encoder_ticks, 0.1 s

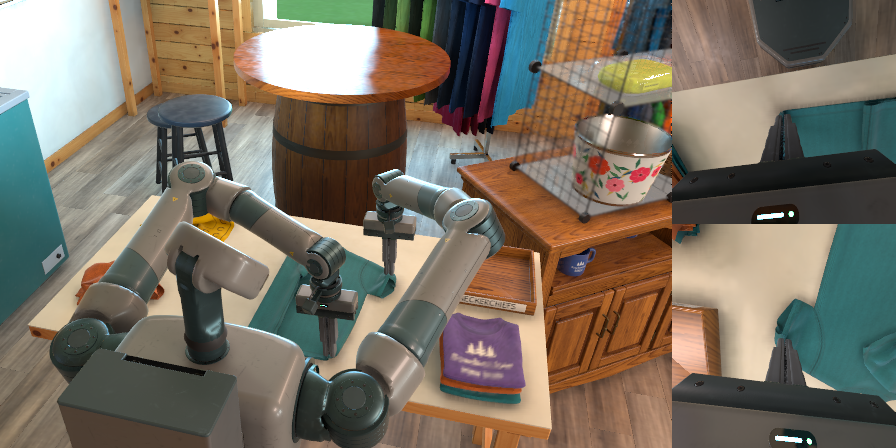R joints 112 24 -122 77 -68 75 -135, 722 -206 42, 3 -6 -100, 1 100 -6, 1. L joints 106 2 -99 113 -80 73 -71, 411 -119 22, 0 -6 -100, 1 100 -6, 4. Torso joints 528. Base. Camera -588 -347 1045, 82 18 -55, 23 -97 2
3326,2326,662,2920,1270,2907,507,1,3251,2067,926,3339,1138,2880,1241,4,528,0,0,2048

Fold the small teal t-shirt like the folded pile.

3358,2295,658,2928,1256,2931,546,0,3249,2106,942,3375,1119,2853,1247,5,528,0,0,2048
